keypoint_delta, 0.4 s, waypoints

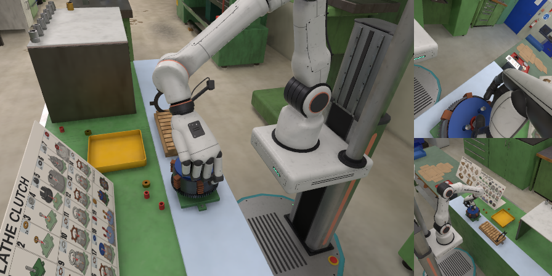R 5 567 609, -4 99 12, 55 13 -82, 24, tips 24 35 155, 24 99 156, 9 62 104, -14 57 90, -30 56 80. Base. Camera 1498, 2 59 81, 100 -4 0

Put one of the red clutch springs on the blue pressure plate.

R500494500502500496497499503t500500500i500500500m500500501r500500504l500500504 B500500500
